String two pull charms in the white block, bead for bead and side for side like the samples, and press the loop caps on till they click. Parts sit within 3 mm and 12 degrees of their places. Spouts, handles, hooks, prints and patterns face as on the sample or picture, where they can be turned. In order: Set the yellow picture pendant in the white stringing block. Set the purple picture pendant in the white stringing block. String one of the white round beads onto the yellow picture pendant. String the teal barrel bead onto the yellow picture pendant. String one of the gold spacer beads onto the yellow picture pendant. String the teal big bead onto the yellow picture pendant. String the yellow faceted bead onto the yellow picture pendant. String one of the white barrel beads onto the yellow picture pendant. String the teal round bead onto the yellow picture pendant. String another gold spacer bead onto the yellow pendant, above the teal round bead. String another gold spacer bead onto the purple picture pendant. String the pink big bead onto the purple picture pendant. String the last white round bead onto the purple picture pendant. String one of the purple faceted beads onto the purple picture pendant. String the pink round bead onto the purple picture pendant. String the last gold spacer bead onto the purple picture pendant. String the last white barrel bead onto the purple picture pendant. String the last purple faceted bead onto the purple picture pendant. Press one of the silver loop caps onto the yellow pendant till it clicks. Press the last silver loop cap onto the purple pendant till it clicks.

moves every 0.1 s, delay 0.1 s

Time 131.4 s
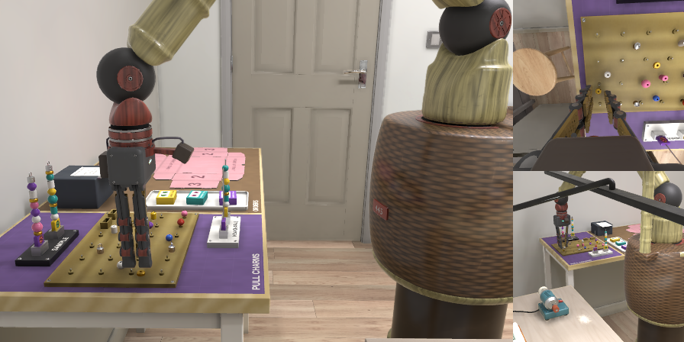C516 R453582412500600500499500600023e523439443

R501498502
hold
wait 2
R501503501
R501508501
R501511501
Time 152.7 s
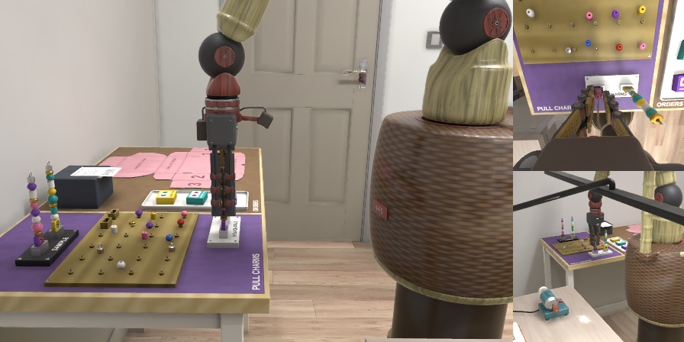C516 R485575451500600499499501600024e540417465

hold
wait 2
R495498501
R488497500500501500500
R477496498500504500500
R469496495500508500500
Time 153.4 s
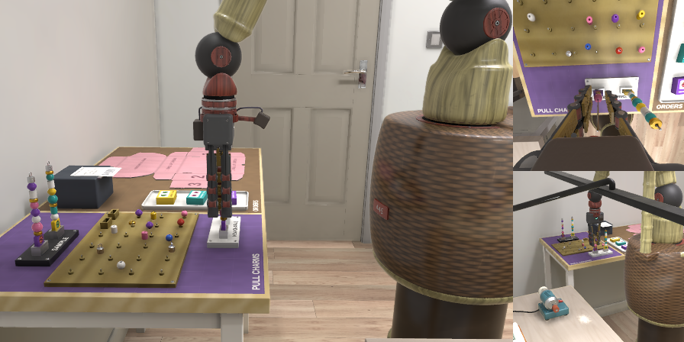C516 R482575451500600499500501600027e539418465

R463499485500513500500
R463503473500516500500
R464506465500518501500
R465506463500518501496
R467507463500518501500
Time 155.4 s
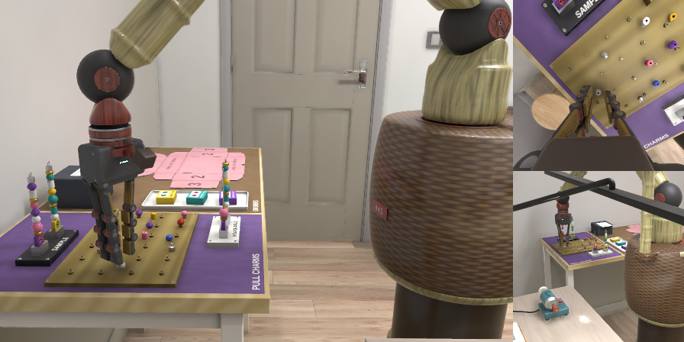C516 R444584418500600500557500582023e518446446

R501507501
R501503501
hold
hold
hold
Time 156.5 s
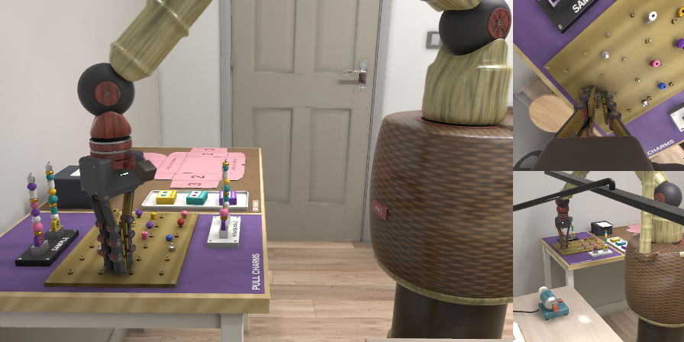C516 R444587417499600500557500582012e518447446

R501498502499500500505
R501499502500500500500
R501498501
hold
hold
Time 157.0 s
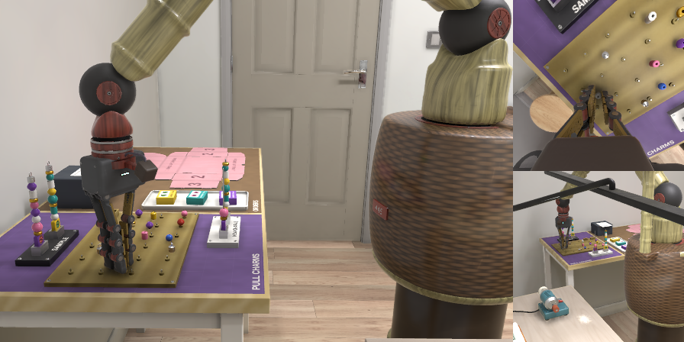C516 R444587418499600500557501582012e518447446

R501493501
R502486502500499500500
R506475505500496500500
R512467510500492500500
R520463518500489500500
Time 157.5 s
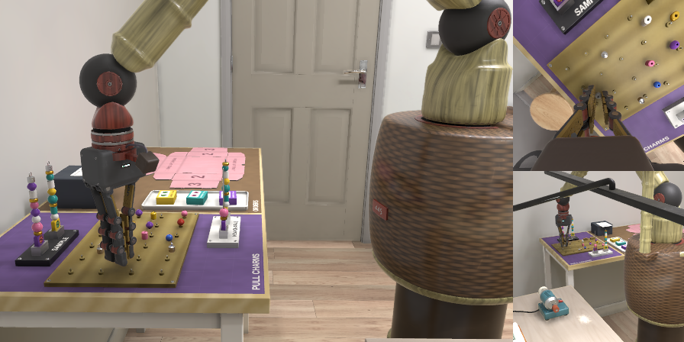C516 R445583418499600500555500584012e520443447

R529465525500487499500
R534467528500486499500
R535468529500485499500
R535469529500485499500
R535470529501485498500
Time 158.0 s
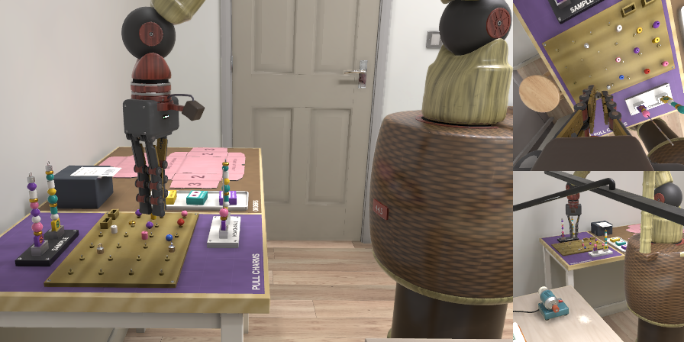C516 R461563432498600499531502595012e536419457

R535470529501486499500
R534471529501486499500
R532477527500487499500
R528484524500489499500
R522492519501492499500
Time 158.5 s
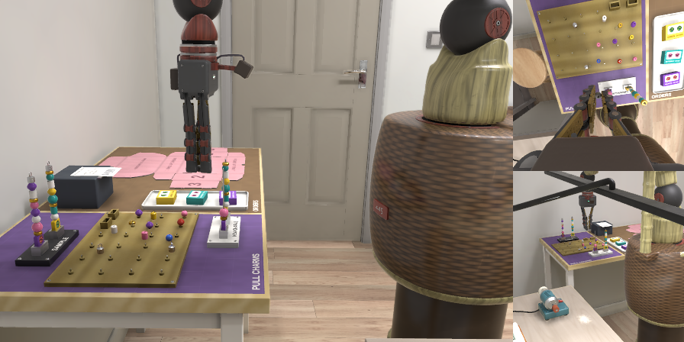C516 R478550446499600499507501600012e551405466

R515497514501495499500
R509499508500497499500
R505499504
hold
R502498502
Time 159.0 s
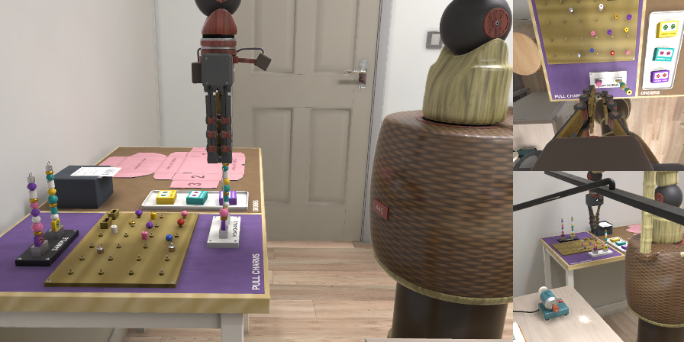C516 R483549451500600499500501600012e554403468

hold
hold
R503501501
R505504501
R505505501
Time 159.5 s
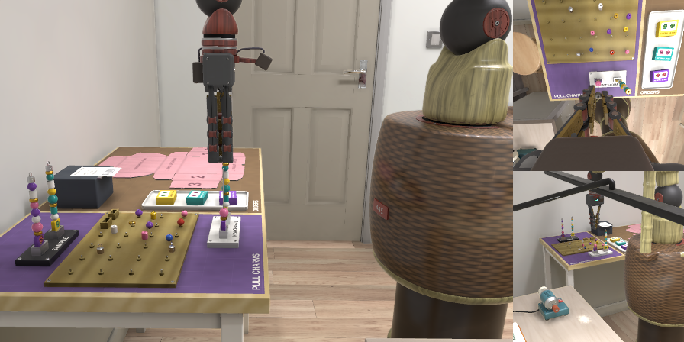C516 R484549451500600499500501600012e554403468

R502505501
R501507501
R501510501
R501518501
R501526501
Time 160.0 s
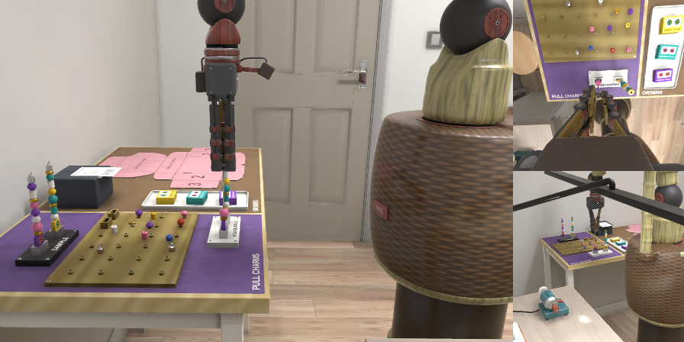C516 R485555451500600499500501600012e551406467

R501531501
R500530500
R501524501
R502516501500499501511
R501508501
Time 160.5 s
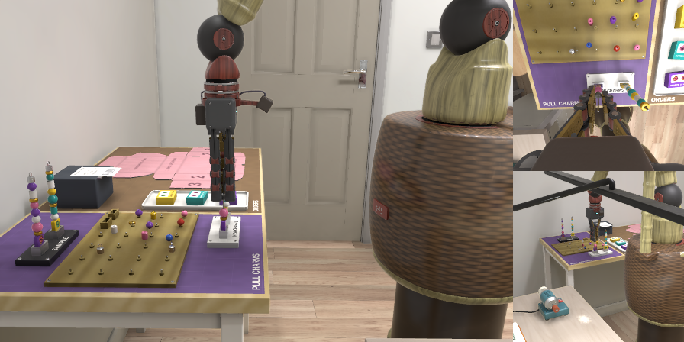C516 R485570451500600500500500600012e543414465

R501503501
hold
hold
hold
hold
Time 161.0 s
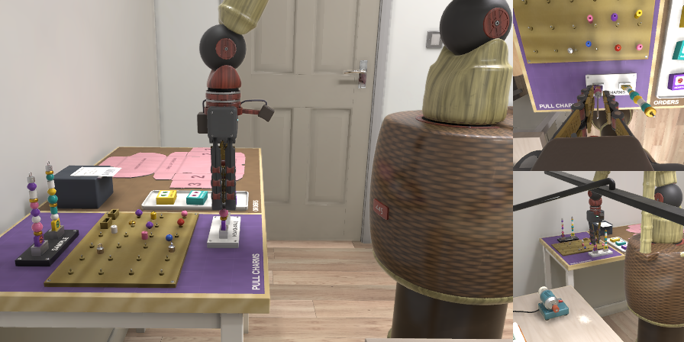C516 R485572451499600500499500600022e542415465

hold
hold
R501493501
R501485501
R500471501
R501460501
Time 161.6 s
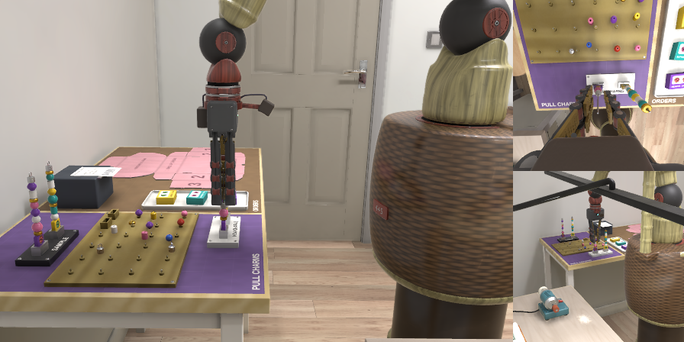C516 R485566451499600500499500600023e546412466

R501452501
R501452501
R499459502
R496470503
R487487508
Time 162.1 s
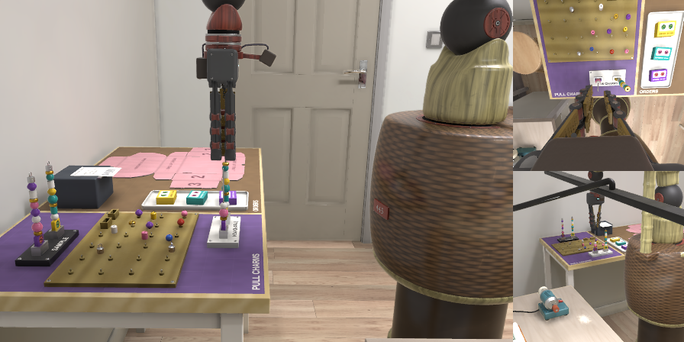C516 R485546451499600499499501600023e556402468

R477501513
R469515518
R463523520
R461528522
R461529523
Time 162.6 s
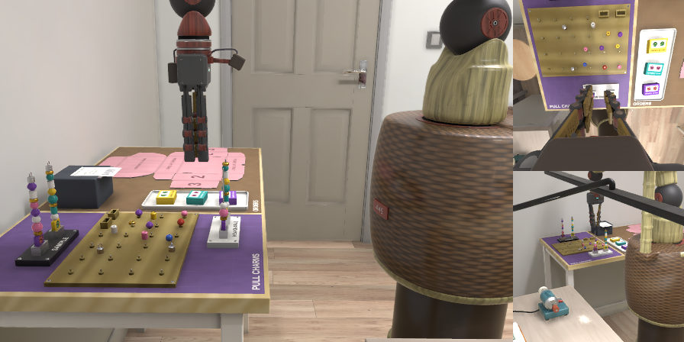C516 R467553460500600499499501600023e542410471

R461529523
R460528523
R459528522
R461529521
R466528519
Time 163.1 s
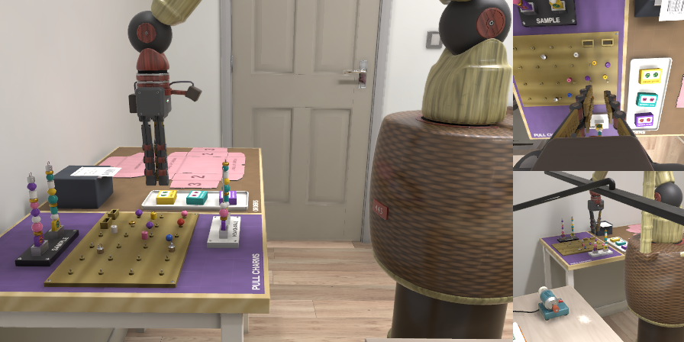C516 R446569471501600499499501600023e524429476

R472524516
R482520510
R491515505
R497509502
R500504501
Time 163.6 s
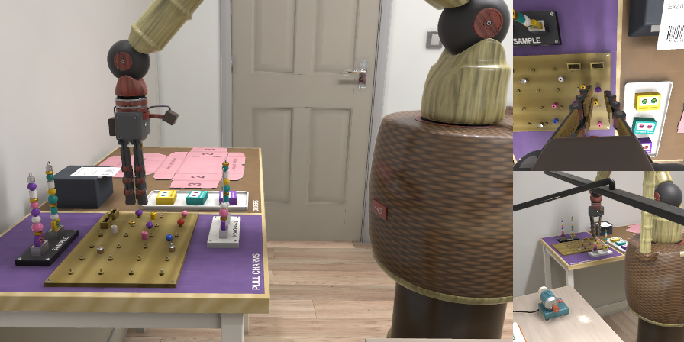C516 R436580476500600499499501600023e516440478

hold
hold
R501499499
hold
hold
hold
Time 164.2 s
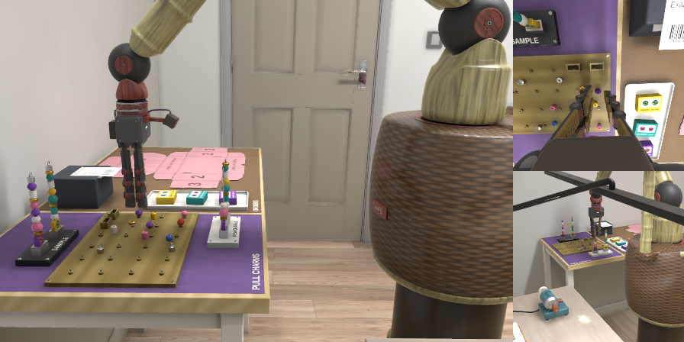C516 R436580476499600500499500600023e516440478

hold
R501498499
hold
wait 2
R501503500
R501507500500501500500
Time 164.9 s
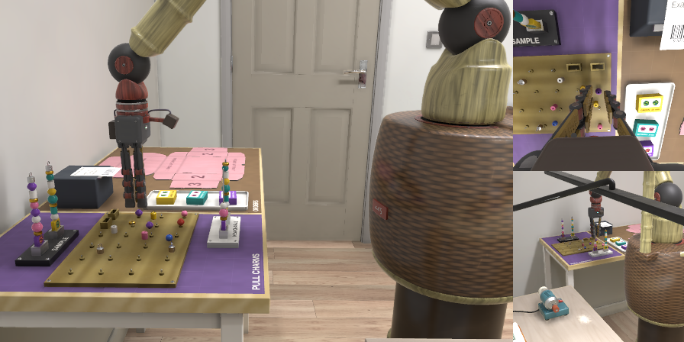C516 R436581475499600500499500600023e515441478

R501511500
R500511500500500500487
R501508500
R501503500
hold
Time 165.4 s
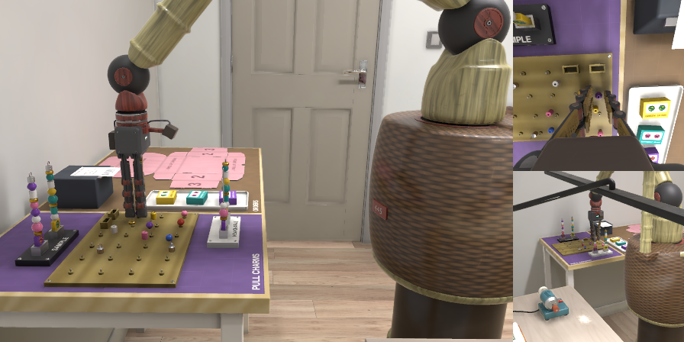C516 R436586475500600500499500600021e514444478

hold
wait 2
R501499500500500500495
hold
hold
R501492500
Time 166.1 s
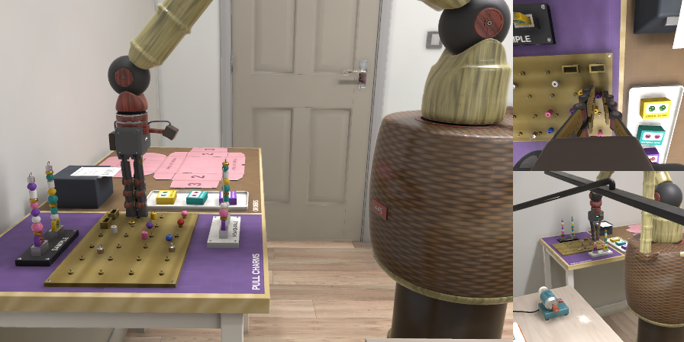C516 R436586475500600500499500600014e514444478

R502485500
R507475497
R515468493500501500500
R525464487500502500500
R535466482500502499500
